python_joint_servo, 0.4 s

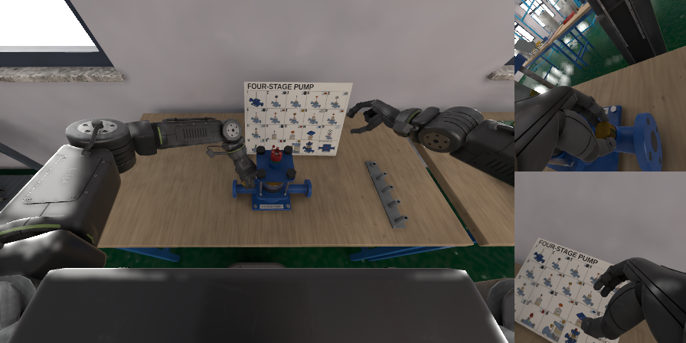R joints 83 87 -92 120 67 -20 52, 518 -284 1091, 30 50 -81, 94 0 34, 38, tips 13 14 104, 20 65 105, 5 64 105, -8 34 55, -17 33 50. L joints 77 24 -105 81 121 -69 -98, 429 41 885, -1 0 -100, 80 59 -1, 20, tips 14 -24 104, 20 -56 105, 5 -56 105, -8 -34 50, -18 -33 45. Torso joints 783. Base. Head 0 57. Camera 125 -3 1439, 54 0 -84, 0 -100 0
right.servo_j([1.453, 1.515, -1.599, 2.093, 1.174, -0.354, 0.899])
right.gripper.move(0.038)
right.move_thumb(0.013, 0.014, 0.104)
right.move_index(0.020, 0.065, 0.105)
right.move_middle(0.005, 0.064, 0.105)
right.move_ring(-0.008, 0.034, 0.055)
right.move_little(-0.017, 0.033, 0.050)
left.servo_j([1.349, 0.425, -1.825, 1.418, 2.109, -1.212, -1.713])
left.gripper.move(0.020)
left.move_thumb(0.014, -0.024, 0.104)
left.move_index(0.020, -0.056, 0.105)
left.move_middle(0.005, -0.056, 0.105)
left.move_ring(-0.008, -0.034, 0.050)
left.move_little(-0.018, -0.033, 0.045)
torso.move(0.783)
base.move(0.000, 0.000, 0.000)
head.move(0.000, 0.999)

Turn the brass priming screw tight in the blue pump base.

right.servo_j([1.453, 1.514, -1.600, 2.089, 1.182, -0.352, 0.891])
right.move_thumb(0.013, 0.013, 0.104)
right.move_ring(-0.008, 0.035, 0.055)
left.servo_j([1.453, 0.620, -2.000, 1.750, 1.927, -0.591, -0.897])
left.gripper.move(0.024)
left.move_thumb(0.013, -0.022, 0.104)
left.move_index(0.021, -0.060, 0.105)
left.move_middle(0.004, -0.060, 0.105)
left.move_ring(-0.008, -0.034, 0.051)
left.move_little(-0.017, -0.033, 0.046)
